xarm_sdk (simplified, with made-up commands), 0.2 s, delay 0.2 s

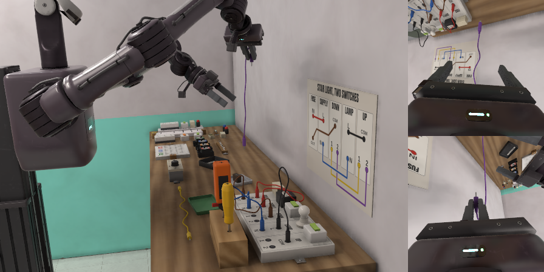R 649 88 483, 37 65 -67, -87 50 0, 10. L 581 156 333, 71 -33 -62, 42 91 0, 110. Base. Camera 337 -1224 546, 11 97 -23, 99 -12 -5
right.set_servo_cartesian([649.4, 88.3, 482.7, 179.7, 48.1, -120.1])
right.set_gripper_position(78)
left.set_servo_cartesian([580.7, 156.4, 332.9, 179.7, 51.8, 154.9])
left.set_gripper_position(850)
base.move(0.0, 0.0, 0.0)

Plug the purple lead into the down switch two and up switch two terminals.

right.set_servo_cartesian([649.5, 88.4, 482.8, 179.8, 48.2, -120.0])
right.set_gripper_position(0)
left.set_servo_cartesian([580.7, 156.7, 332.6, 179.8, 51.8, 154.9])
